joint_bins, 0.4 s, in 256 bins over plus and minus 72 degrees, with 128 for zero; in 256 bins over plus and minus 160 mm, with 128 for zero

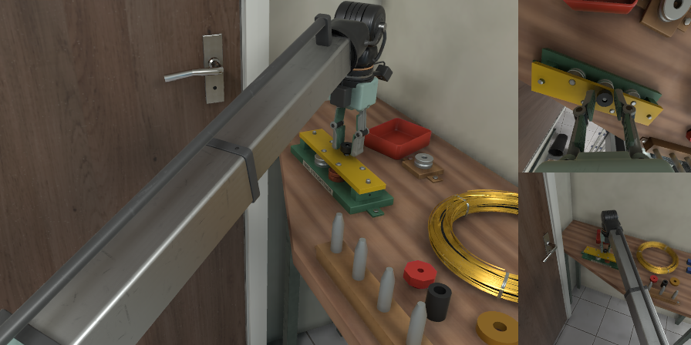R joints -36 104 270 274 0 -104 -168, 835 579 68, 0 0 -100, 41 -91 0, 31. Torso joints 415. Base. Camera 355 -196 519, 31 81 -50, 93 -36 0

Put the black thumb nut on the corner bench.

128 128 128 128 128 128 140 102 128 128 128 128
